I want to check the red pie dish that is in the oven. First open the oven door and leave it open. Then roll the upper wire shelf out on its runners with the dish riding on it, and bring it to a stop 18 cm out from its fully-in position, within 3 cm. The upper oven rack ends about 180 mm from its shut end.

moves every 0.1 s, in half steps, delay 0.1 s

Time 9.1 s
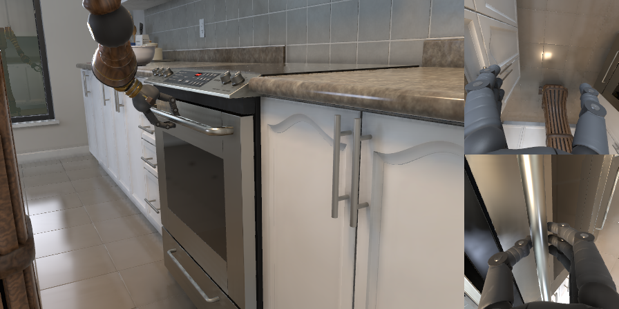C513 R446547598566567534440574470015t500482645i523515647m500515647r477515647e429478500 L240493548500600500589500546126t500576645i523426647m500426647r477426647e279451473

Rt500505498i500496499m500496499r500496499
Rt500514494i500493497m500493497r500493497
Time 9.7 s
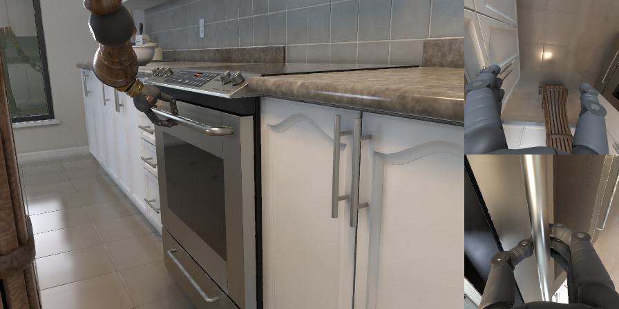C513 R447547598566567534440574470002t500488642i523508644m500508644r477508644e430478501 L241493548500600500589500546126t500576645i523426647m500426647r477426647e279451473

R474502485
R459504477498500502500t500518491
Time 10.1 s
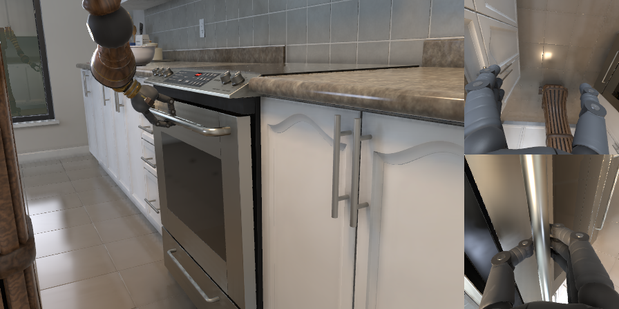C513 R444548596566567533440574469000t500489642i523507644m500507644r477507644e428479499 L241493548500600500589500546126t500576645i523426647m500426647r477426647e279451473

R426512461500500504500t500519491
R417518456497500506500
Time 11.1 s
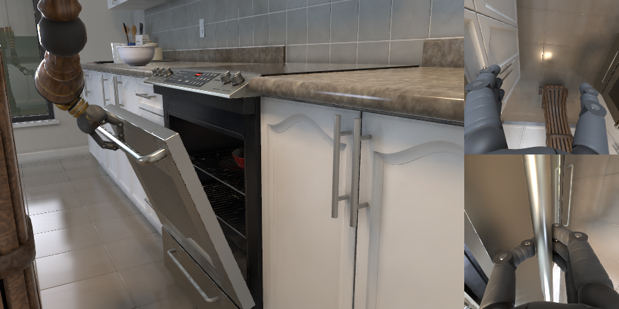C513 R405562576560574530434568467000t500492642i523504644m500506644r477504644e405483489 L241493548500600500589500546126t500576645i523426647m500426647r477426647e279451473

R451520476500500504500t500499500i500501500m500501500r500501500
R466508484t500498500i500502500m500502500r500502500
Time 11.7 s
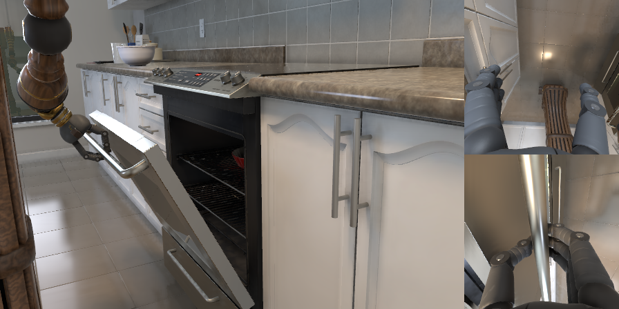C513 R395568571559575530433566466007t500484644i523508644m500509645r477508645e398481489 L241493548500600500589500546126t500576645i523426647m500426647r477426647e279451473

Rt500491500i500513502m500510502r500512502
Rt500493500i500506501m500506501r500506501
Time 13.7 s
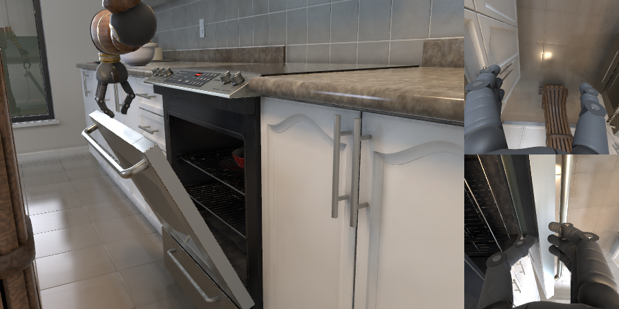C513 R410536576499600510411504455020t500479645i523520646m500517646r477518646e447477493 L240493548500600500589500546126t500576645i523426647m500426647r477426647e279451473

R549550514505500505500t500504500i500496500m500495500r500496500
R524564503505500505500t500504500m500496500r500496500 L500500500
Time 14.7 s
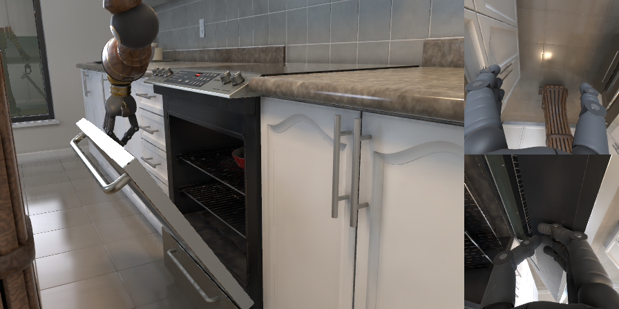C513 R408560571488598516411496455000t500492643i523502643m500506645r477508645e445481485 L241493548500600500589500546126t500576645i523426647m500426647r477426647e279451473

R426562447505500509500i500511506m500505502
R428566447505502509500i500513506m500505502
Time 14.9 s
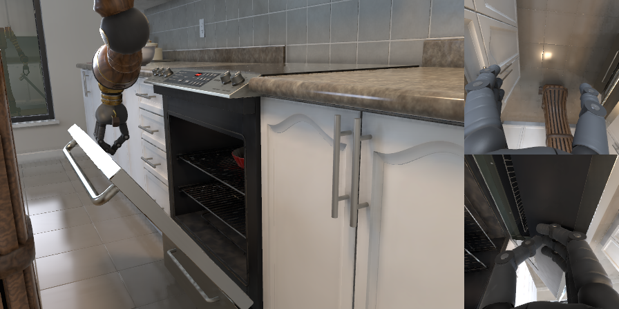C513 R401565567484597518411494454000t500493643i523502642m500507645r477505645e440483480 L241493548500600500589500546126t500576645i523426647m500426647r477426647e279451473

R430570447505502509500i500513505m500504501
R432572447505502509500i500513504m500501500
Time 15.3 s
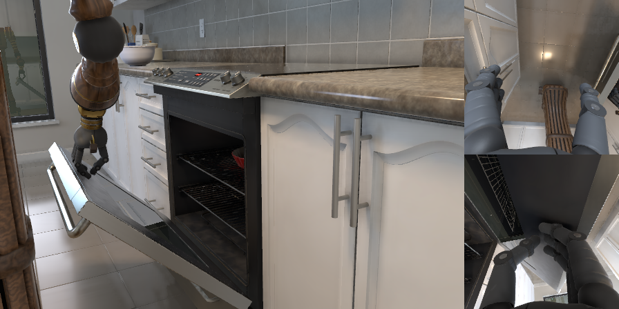C513 R386580557478595522411490455005t500489644i523505645m500511647r477509646e429486473 L240493548500600500589500546126t500576645i523426647m500426647r477426647e279451473

R443584453505500511500i500515505
R445584455505502511500i500515505
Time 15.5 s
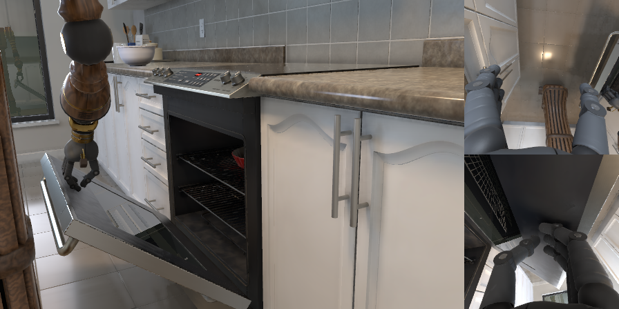C513 R380588552475594523412487455004t500488644i523506645m500510647r477509646e423487473 L240493548500600500589500546126t500576645i523426647m500426647r477426647e279451473

R454574460503502508500i500515505
R463558469503502506500
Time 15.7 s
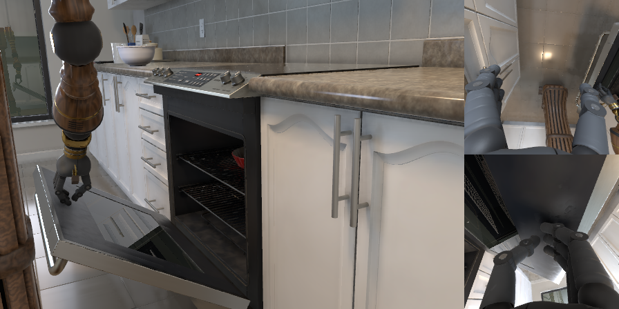C513 R374597548471593525412485455004t500488644i523508646m500510647r477509646e417487474 L240493548500600500589500546126t500576645i523426647m500426647r477426647e279451473

R478534481
hold
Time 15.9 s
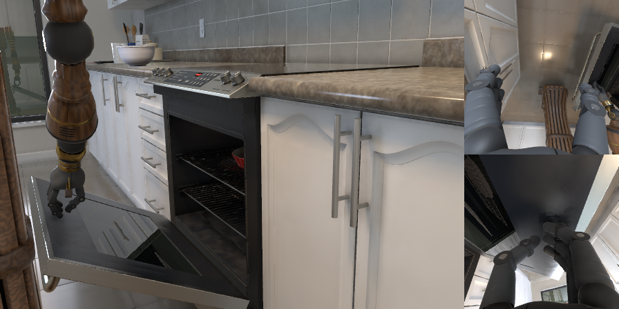C513 R370604545469592526412483455004t500488644i523512648m500510647r477509646e412486478 L240493548500600500589500546126t500576645i523426647m500426647r477426647e279451473

R496502498500500502500
Ri500505501
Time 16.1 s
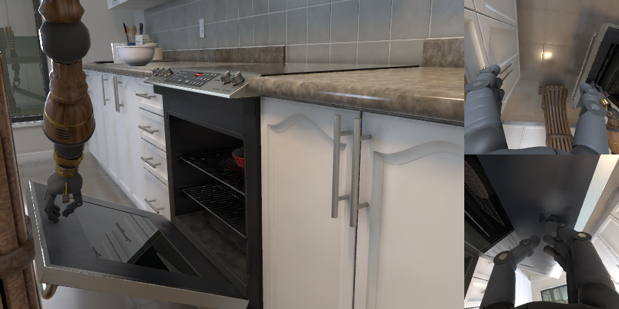C513 R369605544469591526412483455004t500488644i523516649m500510647r477509646e411486479 L240493548500600500589500546126t500576645i523426647m500426647r477426647e279451473

Ri500504501
Ri500503500
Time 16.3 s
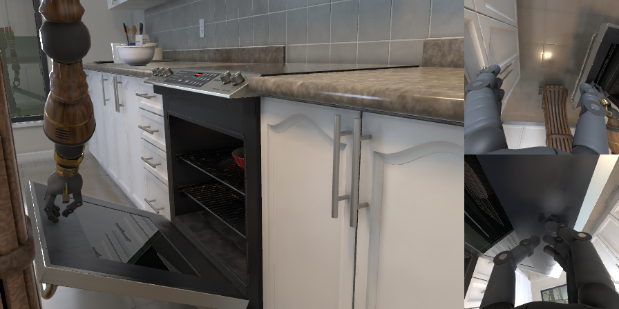C513 R369605544468591526412482455004t500488644i523516649m500510647r477509646e411486479 L241493548500600500589500546126t500576645i523426647m500426647r477426647e279451473

R498504500i500502500 L500504500
R500512500i500501500e498512502 L500512500e500512500
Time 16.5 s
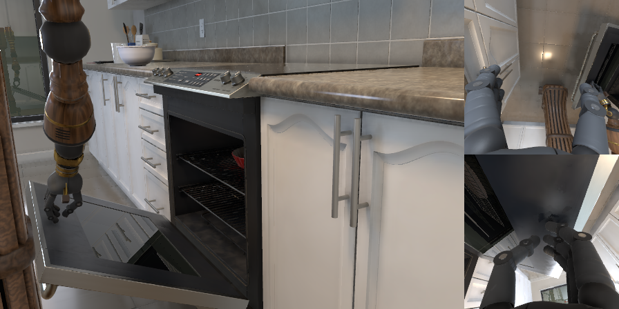C513 R369605544468591526412482455004t500488645i523515648m500510647r477509646e411486479 L240493548500600500589500546126t500576645i523426647m500426647r477426647e279451473

R500524498i500500501e500526498 L500524500e500526500
R500538498i500500501e498536500 L500534500e500536500
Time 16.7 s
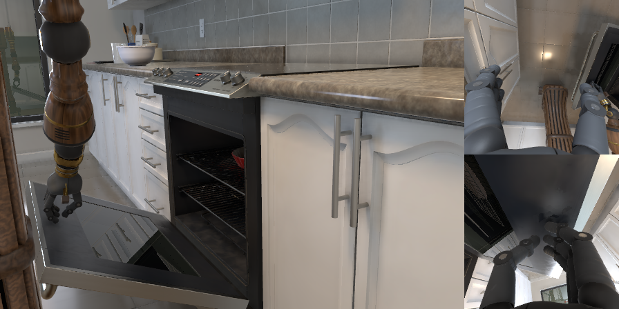C513 R369606544468591526412482455004t500488645i523514647m500510647r477509646e411487479 L240494548500600500589500546126t500576645i523426647m500426647r477426647e279451473

R500548498i500500501e493538509 L500542502e500540500
R500556500e487536521 L500550502e500542498
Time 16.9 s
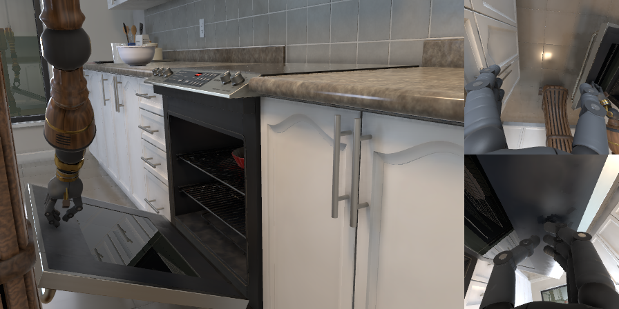C513 R369610544468591526412482456004t500488645i523512647m500510647r477509646e411491479 L240498548500600500589500546126t500576645i523426647m500426647r477426647e279455473

R500554498e490536517 L500548500e500542498
R500546498i500501502e495538505 L500542500e500542500
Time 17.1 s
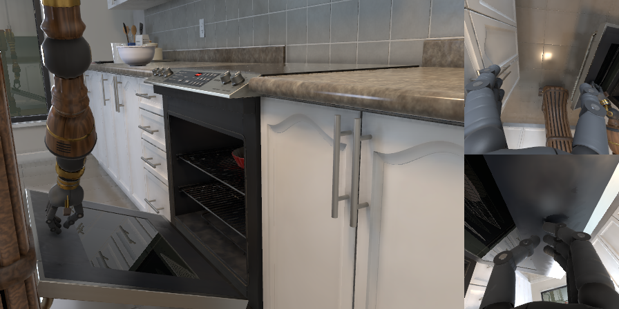C513 R369616544468591526412482456004t500488645i523511646m500510647r477509646e410495481 L240504548500600500589500546126t500576645i523426647m500426647r477426647e279460473

R500542500e498540500 L500538500e500540500
R502542500e500542500 L500538500e500542500
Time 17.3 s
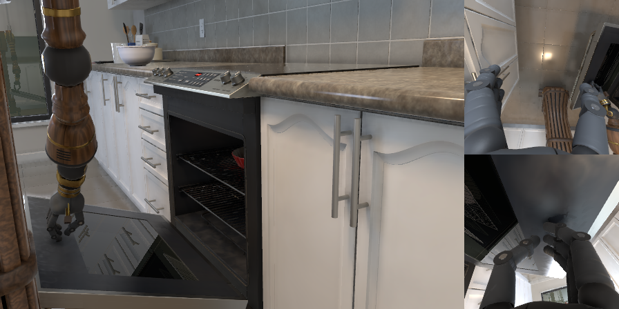C513 R369621544468591526412482456004t500488645i523511647m500510647r477509646e409499482 L240509548500600500589500546126t500576645i523426647m500426647r477426647e279465472

R502542498e500542500 L500540500e500542500
R502540498i500500501e500540498 L500538500e500540500
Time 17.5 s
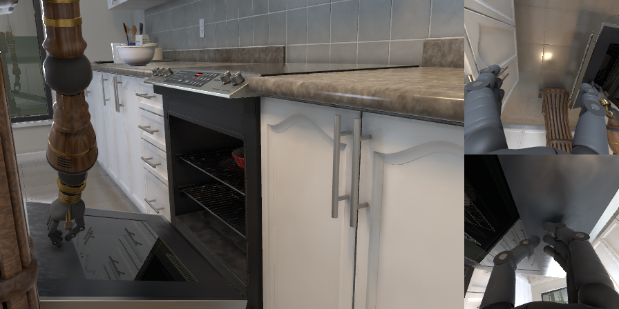C513 R369625544468591526412482455004t500488645i523511647m500510647r477509646e409504482 L240513548500600500589500546126t500576645i523426647m500426647r477426647e279469473

R500542500i500499500e498538502 L500540500e500540500
R500542500e498540504 L500540500e500542500
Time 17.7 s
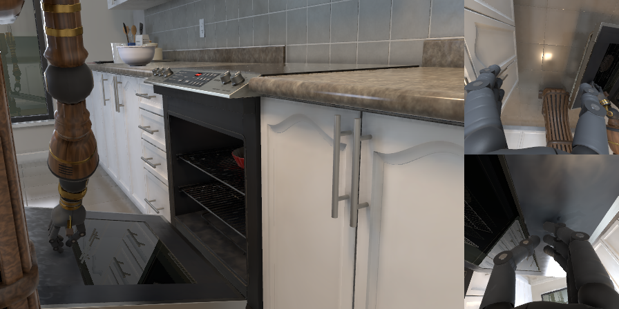C513 R369630544468591526412482455004t500488645i523512648m500510647r477509646e410508482 L240518548500600500589500546126t500576645i523426647m500426647r477426647e279474472

R502542500e498540502 L500540500e500542500
R502542498i500500499e500540500 L500538500e500540500
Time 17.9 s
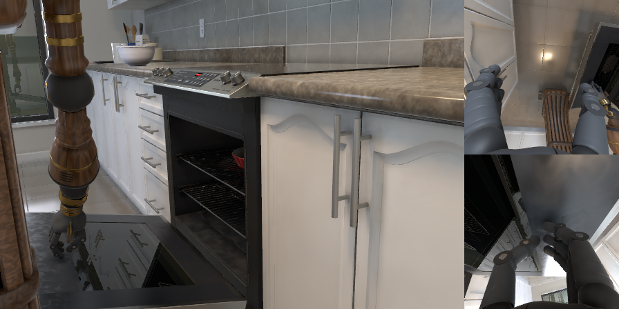C513 R369634544468591526412482455004t500488645i523511648m500510647r477509646e409513482 L240522548500600500589500546126t500576645i523426647m500426647r477426647e279478472

R502540498i500500499e500540498 L502538500e500540500
R502538500e500540496 L502536500e500540500
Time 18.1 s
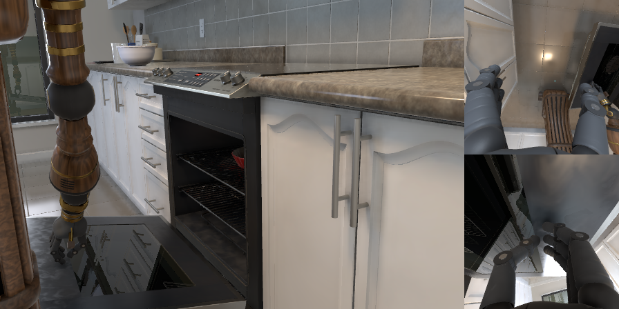C513 R369639544468591526412482456004t500488645i523510647m500510647r477509646e409517482 L240527548500600500589500546126t500576645i523426647m500426647r477426647e279483472

R502540500i500499500e500540500 L500538500e500540500
R502542500e500540500 L500540500e500540500
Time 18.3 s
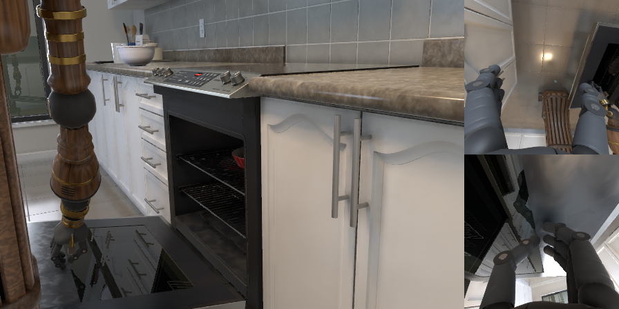C513 R369643544468591526412482455004t500488645i523511646m500510647r477509646e410522481 L240531548500600500589500546126t500576645i523426647m500426647r477426647e279487472

R502540500e500542498 L500538500e500540500
R500534500e505542491 L500534500e500540500
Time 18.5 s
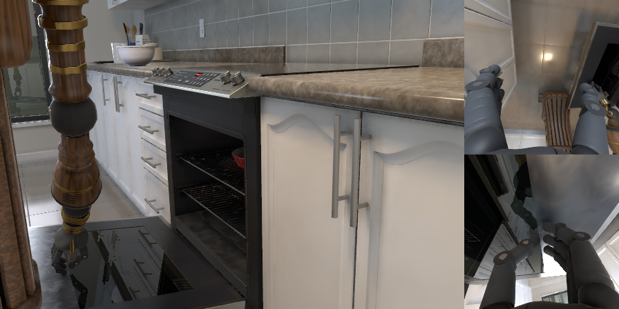C513 R369648544468591526412482455004t500488645i523511646m500510647r477509646e410526482 L240536548500600500589500546126t500576645i523426647m500426647r477426647e279492472

R500524500e508542483 L500524500e500534502
R500512502e505526489 L500512500e500520502
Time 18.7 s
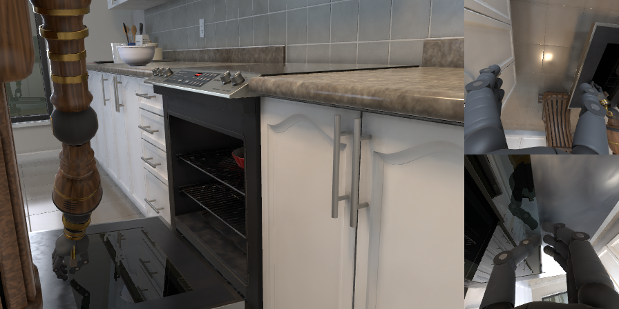C513 R369652544468591526412482456004t500488645i523510647m500510647r477509646e410531481 L240540548500600500589500546126t500576645i523426647m500426647r477426647e279496473

hold
hold
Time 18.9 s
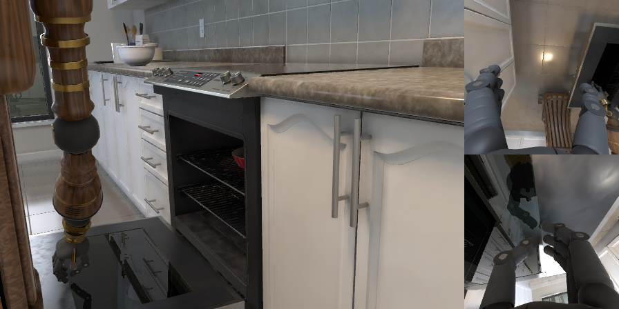C513 R369654544468591526412482456004t500488645i523510647m500510647r477509646e411535479 L240541548500600500589500546126t500576645i523426647m500426647r477426647e279499473

hold
hold
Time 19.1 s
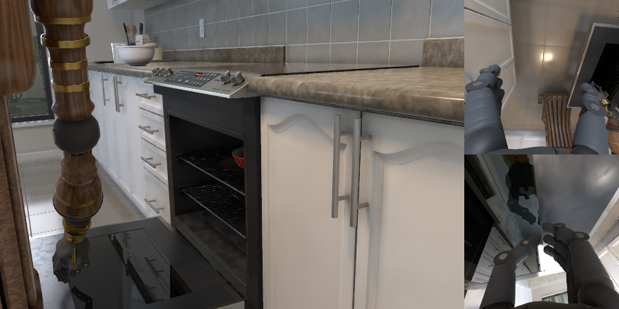C513 R369653544468591526412482455004t500488645i523510647m500510647r477509646e411534479 L240541548500600500589500546126t500576645i523426647m500426647r477426647e279499473

hold
R506482503503500494500t500492500i500508500m500508499r500509500
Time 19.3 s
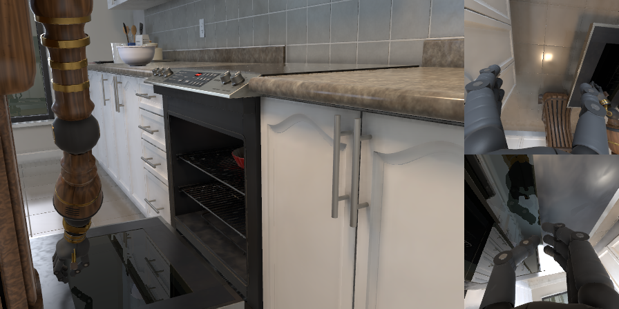C513 R369654544468591526412482455004t500488645i523510646m500510647r477509646e411534479 L240541548500600500589500546126t500576645i523426647m500426647r477426647e279499473

R513460506505500491500t500488500i500512500m500512499r500512500
R525440509508500485500m500510500
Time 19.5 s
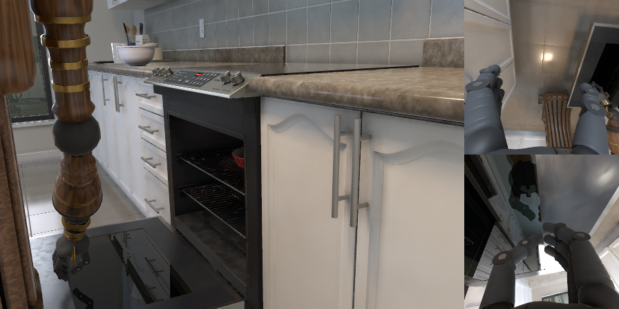C513 R370651544471592527412485455010t500485645i523513646m500513646r477513646e412535477 L240541548500600500589500546126t500576645i523426647m500426647r477426647e279499473

R536428517508500481500
R549430524509502477500
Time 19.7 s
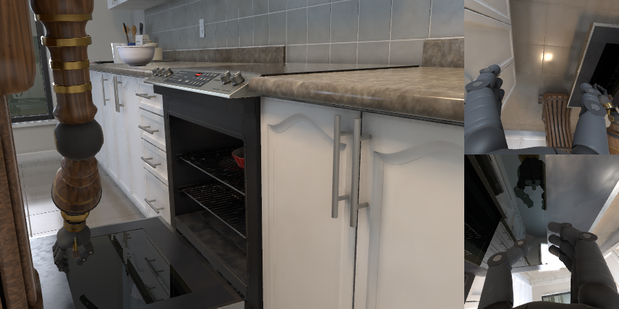C513 R373643546477593530411492455023t500479645i523520646m500520646r477520646e416536470 L240541548500600500589500546126t500576645i523426647m500426647r477426647e279499473

R563436532509502475500m500501500
R570442535507504473500
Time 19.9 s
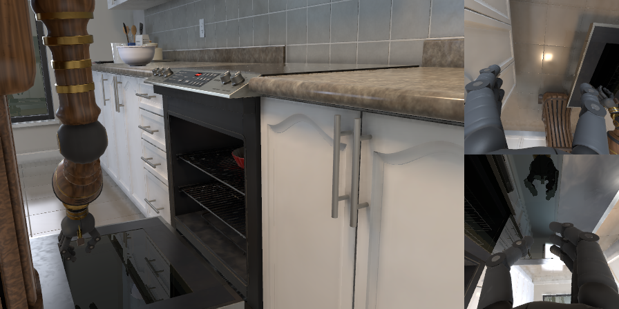C513 R379636549485593533411502455026t500477645i523521647m500521647r477521646e419536465 L240541548500600500589500546126t500576645i523426647m500426647r477426647e279499473

R574446535508504471500
R574448535508504471500
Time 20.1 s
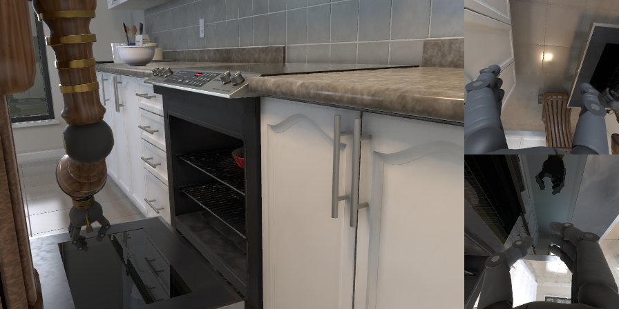C513 R388629553496593536411513457027t500477645i523522647m500521647r477521646e423536463 L240541548500600500589500546126t500576645i523426647m500426647r477426647e279499473

R574448537507504473500
R574448537507502473500
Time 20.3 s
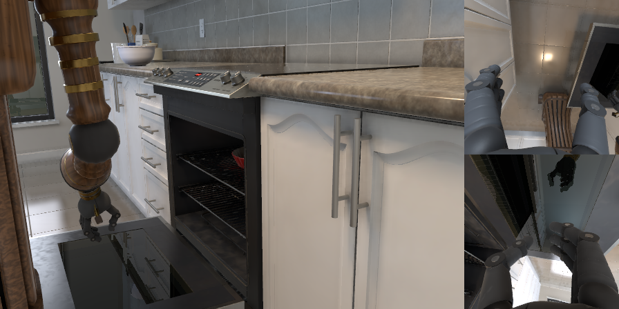C513 R396623557506592539412523458027t500477645i523522647m500521647r477521646e426536463 L240541548500600500589500546126t500576645i523426647m500426647r477426647e279499473

R574448535505502472500
R574448535505504472500
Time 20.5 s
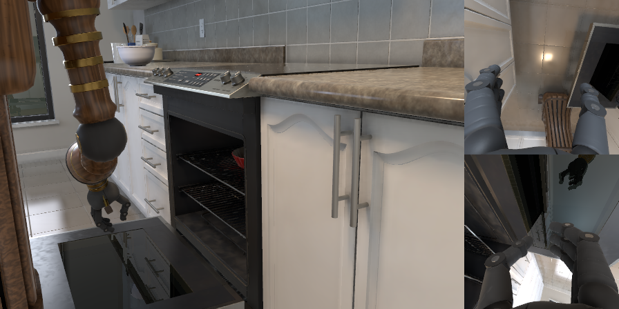C513 R405617561516590541415533460027t500477645i523522647m500521647r477521646e429535464 L240541548500600500589500546126t500576645i523426647m500426647r477426647e279499473

R576448537508504471500
R574448537508504471500
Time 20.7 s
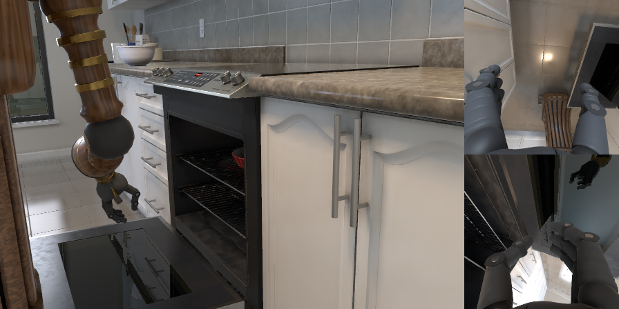C513 R414612565526587543418543462027t500477645i523522647m500521647r477521646e432535466 L240541548500600500589500546126t500576645i523426647m500426647r477426647e279499473

R574448537507504473500
R576448537507504473500
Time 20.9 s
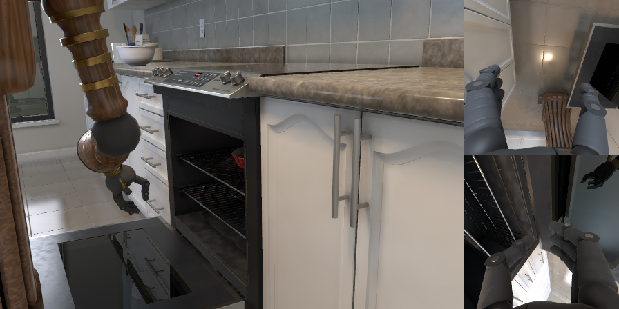C513 R422606569536582545423553464027t500477645i523522647m500521647r477521646e435534468 L240541548500600500589500546126t500576645i523426647m500426647r477426647e279499473

R576448535508504471500
R574448535508504471500
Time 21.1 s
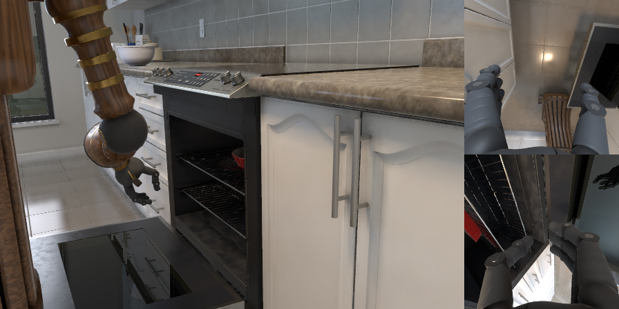C513 R431600574545577546429562467027t500477645i523522647m500521647r477521646e439533471 L240541548500600500589500546126t500576645i523426647m500426647r477426647e279499473

R574448537507502473500
R578454540507502473500
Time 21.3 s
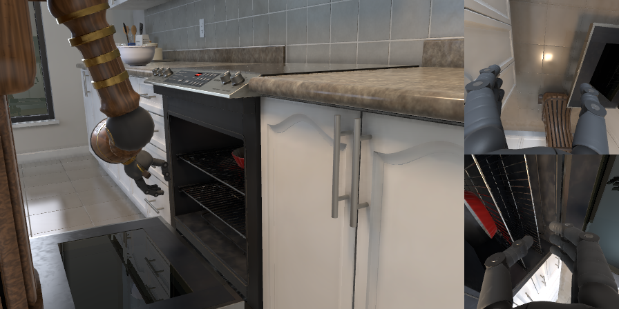C513 R440594578553570548435570469027t500477645i523522647m500521647r477521646e442532473 L240541548500600500589500546126t500576645i523426647m500426647r477426647e279499473

R580464542507504473500
R581484546509504473500
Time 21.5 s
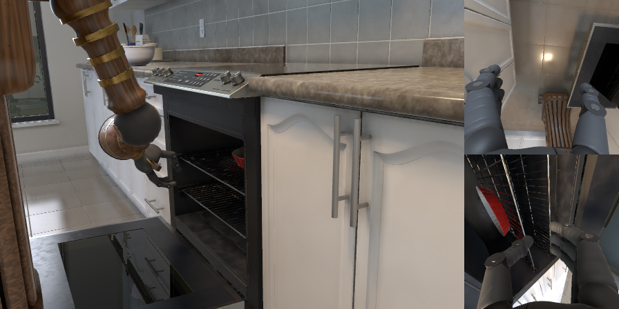C513 R449589582561563549443577472027t500477645i523522647m500521647r477521646e445531477 L240541548500600500589500546126t500576645i523426647m500426647r477426647e279499473

R581506550509502475500
R575524549509500479500
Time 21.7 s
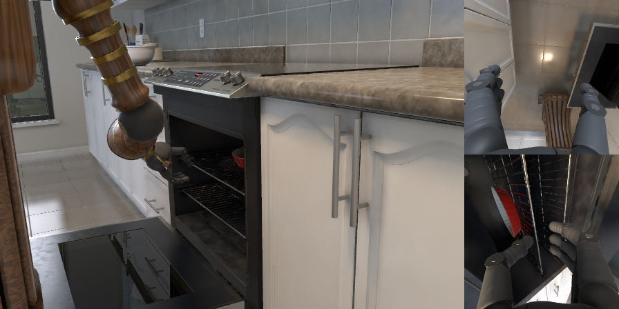C513 R458588588567554550451584476027t500477645i523522647m500521647r477521646e447529481 L240541548500600500589500546126t500576645i523426647m500426647r477426647e279499473

R569534547508500483500
R554534539508500487500
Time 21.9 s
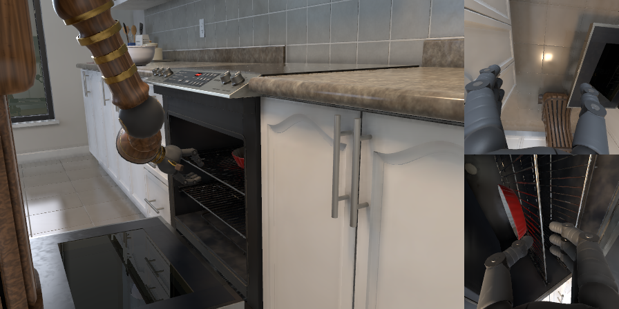C513 R466591593571547552457588478027t500477645i523522647m500521647r477521646e446528486 L240541548500600500589500546126t500576645i523426647m500426647r477426647e279499473

R539526529505500493500t500502500i500498500m500497500r500498500
R528520522t500504500i500495500m500495500r500496500
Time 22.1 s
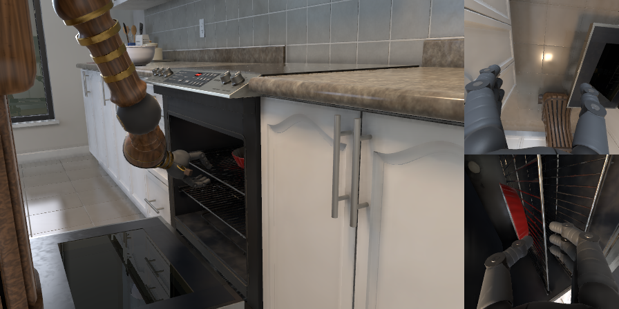C513 R472594598574543553462590481027t500477645i523522647m500521647r477521646e443527492 L240541548500600500589500546126t500576645i523426647m500426647r477426647e279499473

R526516517m500495500
R524514515t500504500i500495500m500495500r500496500
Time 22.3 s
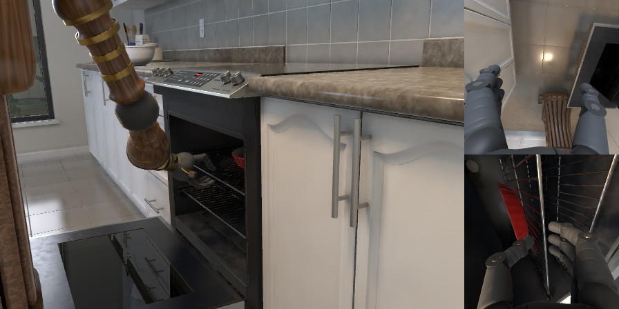C513 R475596600574542553462590481022t500479645i523519647m500518647r477519646e441526496 L240541548500600500589500546126t500576645i523426647m500426647r477426647e279499473

R522512515t500504500i500495500m500495500r500496500
R513506510500500500500t500504500i500495500m500495500r500496500
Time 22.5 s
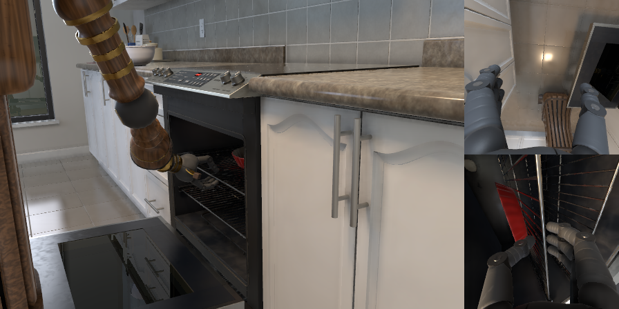C513 R478597602574542553462590481017t500481644i523516647m500516647r477517646e440525499 L240541548500600500589500546126t500576645i523426647m500426647r477426647e279499473

R504502502t500504500i500495500m500495500r500496500
Rt500504500i500495500m500495500r500496500
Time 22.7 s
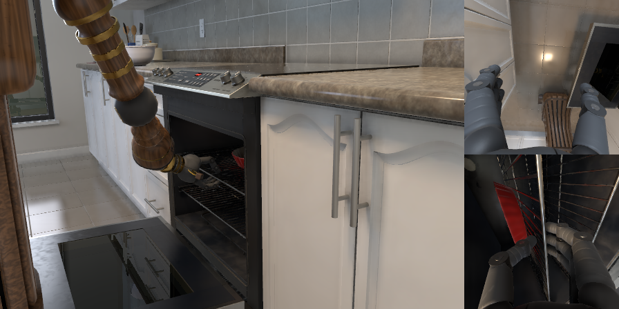C513 R479598602574542553462591481012t500483644i523513647m500513647r477515646e440524502 L240541548500600500589500546126t500576645i523426647m500426647r477426647e279499473

Rt500504500i500495500m500494500r500496500
Rt500504500i500495500m500499499r500501500
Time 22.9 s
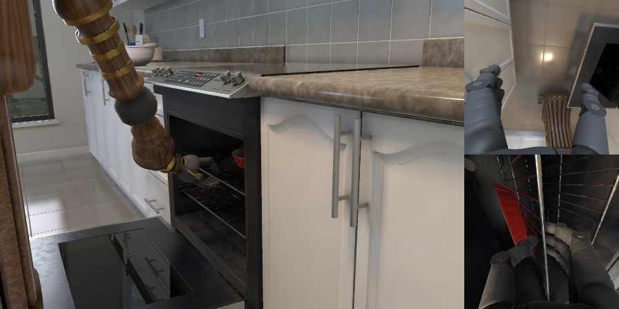C513 R479598602574542553462591481008t500485644i523511647m500511647r477513647e439524502 L240541548500600500589500546126t500576645i523426647m500426647r477426647e279499473

Rt500504500i500495500m500500499r500501500
Rt500504500i500499499
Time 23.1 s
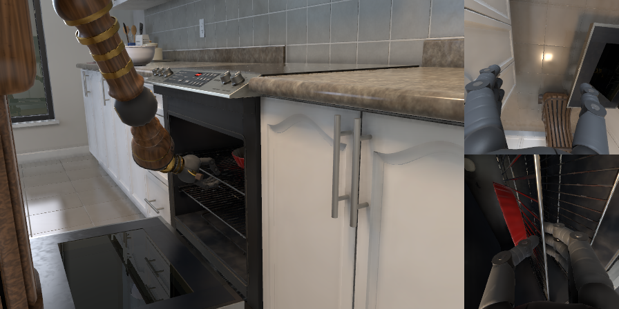C513 R479598602574542553462590481005t500487645i523509647m500511647r477513647e439524502 L240541548500600500589500546126t500576645i523426647m500426647r477426647e279499473

R500498500t500499500i500498499m500499500
R500500500t500507497i500493497m500493498r500495498
R498502500t500515492i500488495m500488495r500490496
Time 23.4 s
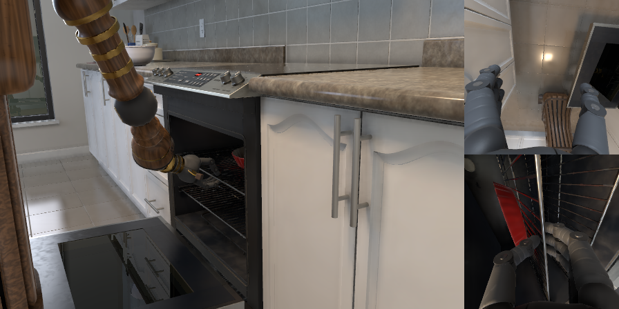C513 R479598602574542553462591481005t500488645i523509647m500511647r477514647e439524502 L240541548500600500589500546126t500576645i523426647m500426647r477426647e279499473

R492502497t500522488i500485493m500486494r500487495
R483500492t500522488
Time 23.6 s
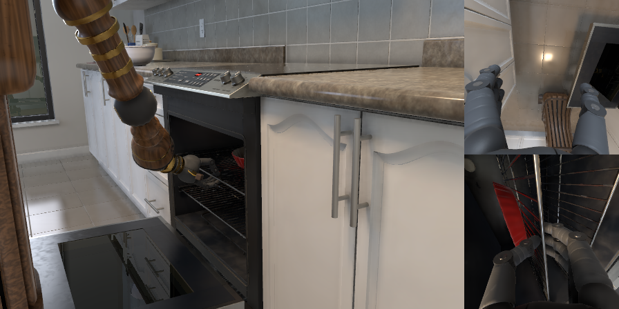C513 R479599602574542553462591481002t500489644i523507647m500509646r477511646e439524502 L240541548500600500589500546126t500576645i523426647m500426647r477426647e279499473

R470500484
R458500479
